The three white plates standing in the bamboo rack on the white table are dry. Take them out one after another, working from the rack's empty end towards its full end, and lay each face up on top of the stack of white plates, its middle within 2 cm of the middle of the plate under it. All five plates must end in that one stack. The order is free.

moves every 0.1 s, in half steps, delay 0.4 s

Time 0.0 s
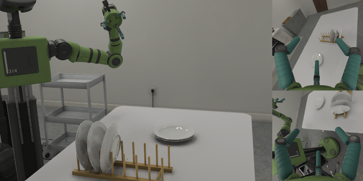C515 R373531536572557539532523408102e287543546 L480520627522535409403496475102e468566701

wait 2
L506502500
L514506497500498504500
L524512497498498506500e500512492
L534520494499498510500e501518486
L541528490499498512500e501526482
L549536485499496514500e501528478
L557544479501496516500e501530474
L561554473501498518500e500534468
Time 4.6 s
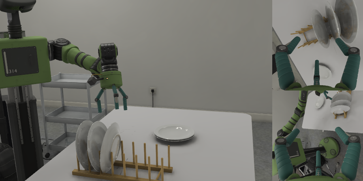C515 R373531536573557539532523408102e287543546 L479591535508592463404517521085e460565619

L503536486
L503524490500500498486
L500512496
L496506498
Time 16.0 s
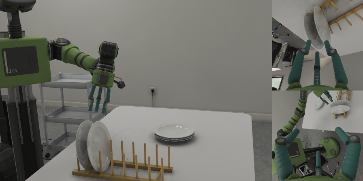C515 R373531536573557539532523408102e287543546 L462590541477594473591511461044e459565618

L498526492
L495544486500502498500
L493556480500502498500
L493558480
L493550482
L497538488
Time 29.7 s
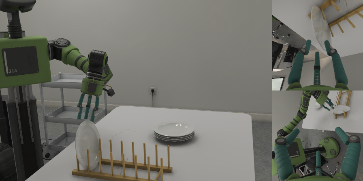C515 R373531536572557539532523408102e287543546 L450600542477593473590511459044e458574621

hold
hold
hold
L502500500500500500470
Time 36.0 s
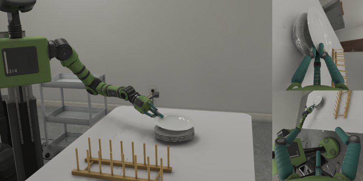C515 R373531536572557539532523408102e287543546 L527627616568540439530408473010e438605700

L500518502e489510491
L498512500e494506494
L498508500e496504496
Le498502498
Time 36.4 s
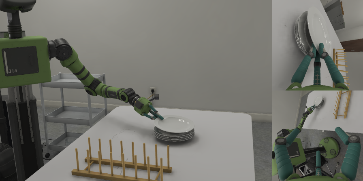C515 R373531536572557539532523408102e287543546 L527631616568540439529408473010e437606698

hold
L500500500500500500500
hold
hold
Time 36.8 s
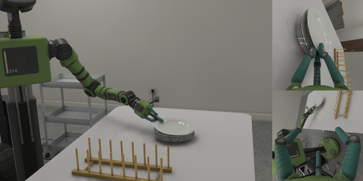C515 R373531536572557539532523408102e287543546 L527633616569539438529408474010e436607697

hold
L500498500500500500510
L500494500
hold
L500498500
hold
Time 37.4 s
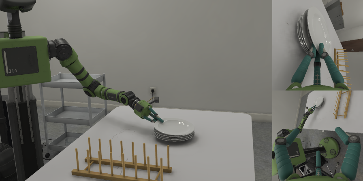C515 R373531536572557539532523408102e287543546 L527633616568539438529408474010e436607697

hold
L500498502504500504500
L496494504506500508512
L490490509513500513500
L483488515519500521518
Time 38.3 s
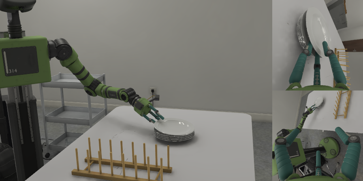C515 R373531536572557539532523408102e287543546 L526631617565547441535412469041e438605699

L450440545513500513500e505464546
L458430536506500508528
L469428528
L479432519502500502513
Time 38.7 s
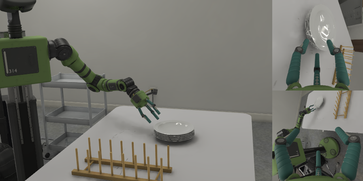C515 R373531536572557539532523408102e287543546 L519627623558563448547423458060e440601703

L487448513
L492462506
L496480502
hold
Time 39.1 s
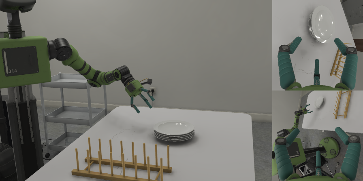C515 R373531536572557539532523408102e287543546 L512614630554568451551427455102e440595711

hold
hold
L500500500
hold
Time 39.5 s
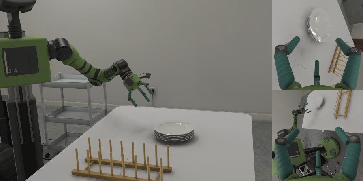C515 R373531536572557539532523408102e287543546 L511609630554569452551427454102e441594711

hold
L500502502
hold
hold
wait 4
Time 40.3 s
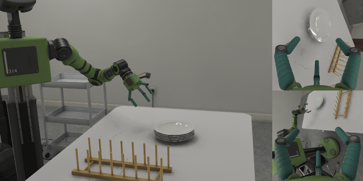C515 R373531536572557539532523408102e287543546 L511609631554569452551427454102e441594711

hold
hold
hold
hold
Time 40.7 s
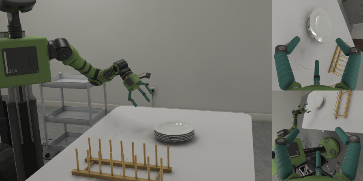C515 R373531536572557539532523408102e287543546 L511609631554569452551427454102e441594712

hold
hold
hold
hold
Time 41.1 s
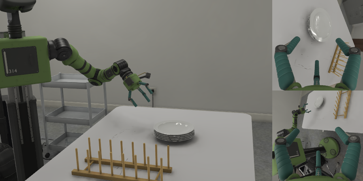C515 R373531536572557539532523408102e287543546 L511609631554569452551427454102e441594712

done
